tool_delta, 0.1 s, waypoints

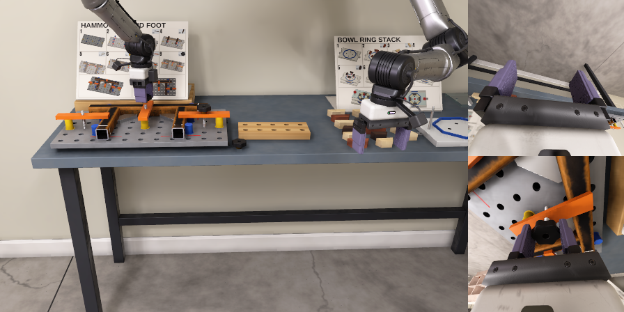R -301 465 1422, 0 100 0, 21 0 98, 44. L 334 414 918, 0 100 0, -98 0 -20, 94. Base. Camera 593, 0 44 90, 100 0 0

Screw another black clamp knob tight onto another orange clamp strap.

R498500510500500501490 B500500500
